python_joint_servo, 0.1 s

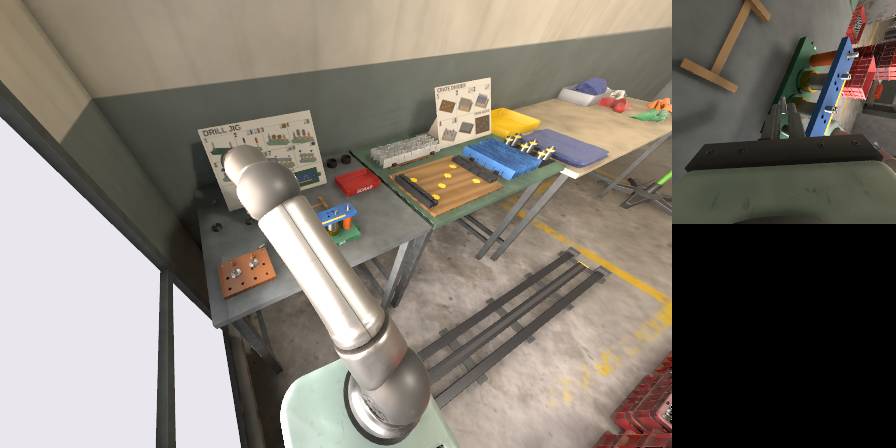R joints -23 47 -14 68 -19 97 58, 575 48 93, -38 -57 -73, -54 -51 67, 10. Torso joints 406. Base. Head -22 46. Camera 7 120 599, 64 -26 -72, -37 -93 0
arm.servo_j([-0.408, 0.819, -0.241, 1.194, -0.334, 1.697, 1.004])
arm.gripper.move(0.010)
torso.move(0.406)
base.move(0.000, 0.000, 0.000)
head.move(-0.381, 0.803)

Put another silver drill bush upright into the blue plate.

arm.servo_j([-0.381, 0.784, -0.189, 1.246, -0.416, 1.705, 0.719])
arm.gripper.move(0.000)
head.move(-0.379, 0.803)
